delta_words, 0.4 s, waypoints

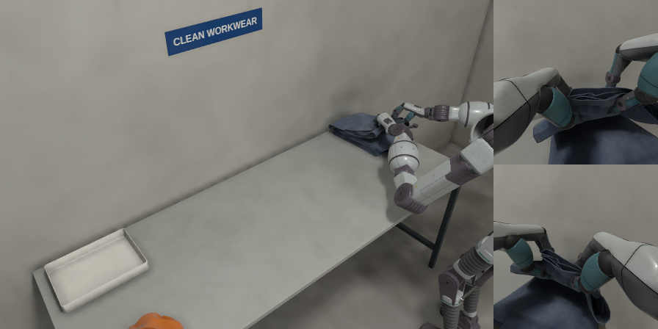R 802 1222 2088, -66 73 16, -49 -59 65, 4, tips 17 38 154, 30 60 154, 9 65 156. L 720 1236 2057, 2 73 69, 50 59 -64, 6, tips 23 -36 154, 31 -64 155, 3 -61 155. Base. Camera 2176, -3 58 81, 100 4 0

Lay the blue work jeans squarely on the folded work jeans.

R right 12 down 28 near 15 ccw 1 close 4t508538485i498479490m499485492 L right 10 down 26 near 15 ccw 1 close 6t502460485i497525488m504511494 B500500500
